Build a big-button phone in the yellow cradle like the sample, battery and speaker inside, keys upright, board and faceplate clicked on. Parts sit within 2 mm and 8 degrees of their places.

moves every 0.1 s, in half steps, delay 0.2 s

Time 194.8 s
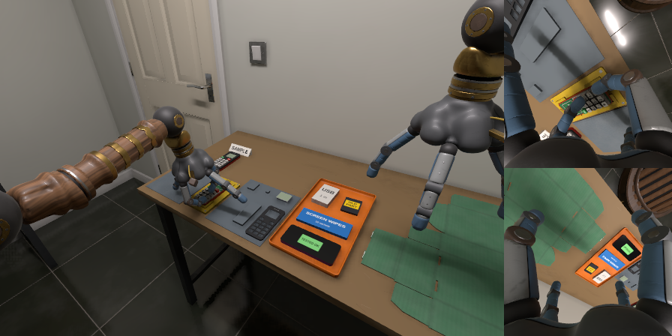C532 R586576354500600500421500562195t500390679i609500679m500609679r391500679e606476256 L461627419522597508459517411028t500524663i646500657m500477663r354500657e398559319

L599498506485436507500
L597498508488436506500
L599498506488434506500
L601496506488432506500
L604498505490430507500
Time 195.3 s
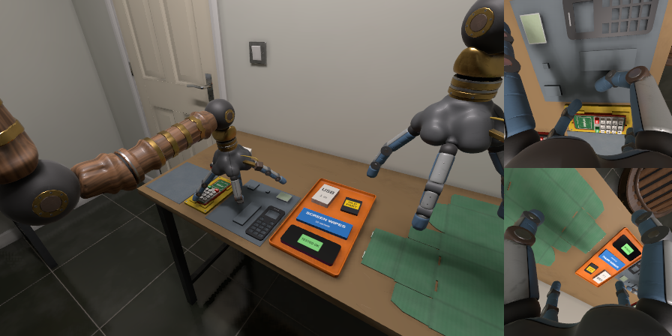C532 R586576354500600500421500561195t500390679i609500679m500609679r391500679e606476256 L485627420512599504511503401041t500530663i646500657m500470663r354500657e411558336

L607498508490428510500
L600496507493432510500
L583496505497444508500
L555498502498462503500
L524496500500482500500
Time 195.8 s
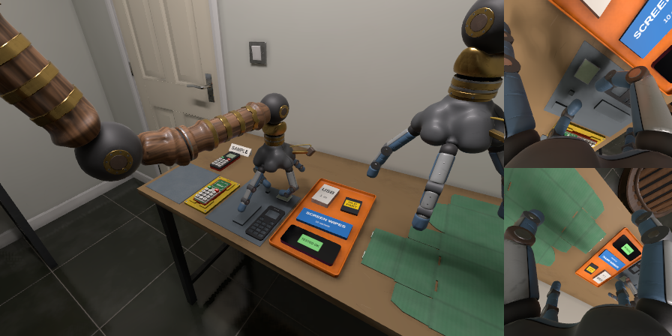C532 R586576354500600500421500562195t500390679i609500679m500609679r391500679e606476255 L516627422500600499574500432041t500531663i646500657m500470663r354500657e434550355

L503496500501494498500
L496498499
hold
hold
L497518500
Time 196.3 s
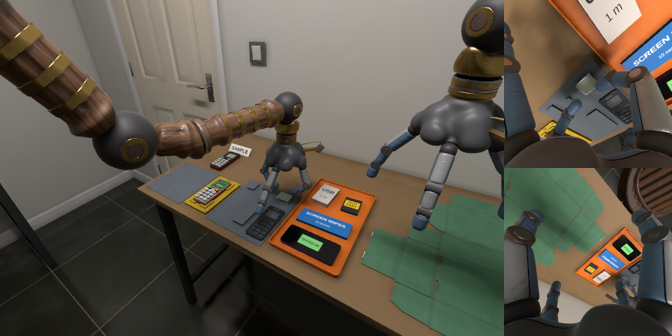C532 R586576354500600500421500561195t500390679i609500679m500609679r391500679e606476255 L522627422499600499582500443041t500531663i646500657m500470663r354500657e441547358

L497534500
L496534499
L497524500
L497512500
hold
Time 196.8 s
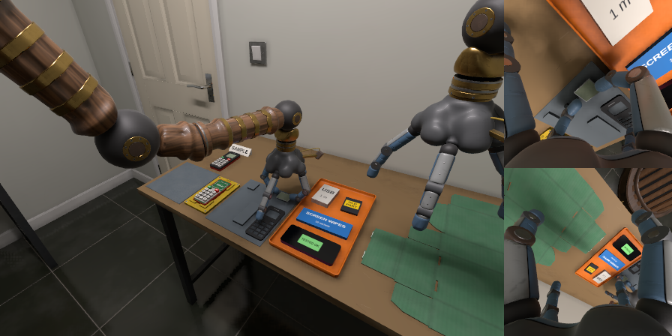C532 R586576354500600500421500562195t500390679i609500679m500609679r391500679e606476255 L522633423498600499582500443041t500531663i646500657m500470663r354500657e441546359

hold
Lt500497500m500503500
Lt500494500m500505500
Lm500506500
Lt500499499m500502498r501500501
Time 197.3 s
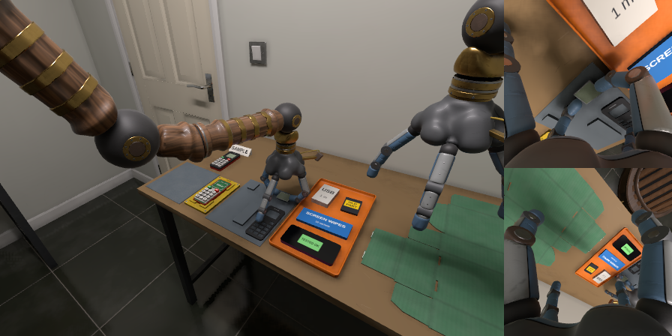C532 R586576354500600500421500561195t500390679i609500679m500609679r391500679e606476255 L522634423499600499582500443039t500529663i646500657m500471663r354500657e442546359

Li497500503r504500503
Li495500504r505500504
Li495500504r505500504
Li496500503r503500503
hold
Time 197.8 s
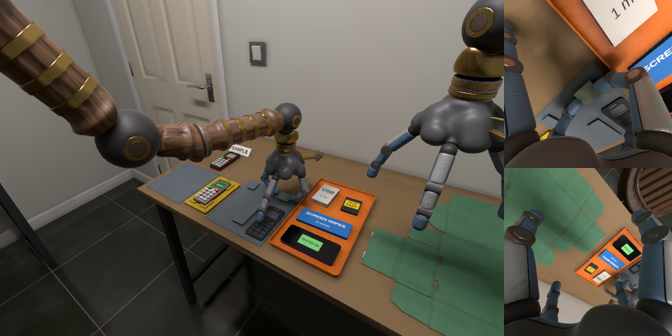C532 R586576354500600500421500561195t500390679i609500679m500609679r391500679e606476255 L522634423499600499582500443037t500528663i642500661m500471663r358500660e442546359

hold
L494472501
L485450504
L451456514
L415478523502498501500
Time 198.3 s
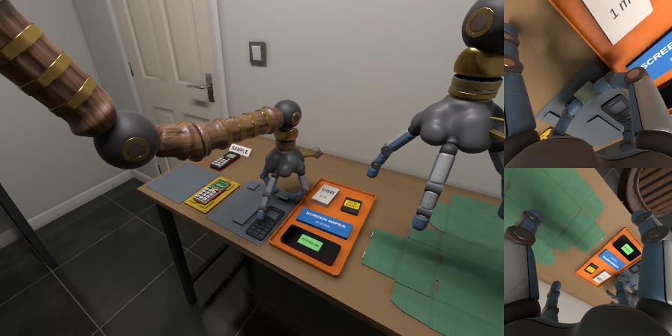C532 R586576354500600500421500561195t500390679i609500679m500609679r391500679e606476255 L522632423499600499582500443037t500528663i640500662m500471663r360500663e441547359

L390492534504498501500
L376498540504500501500
L372500539504500501500
L372500539504500501500
L375502538503500502500
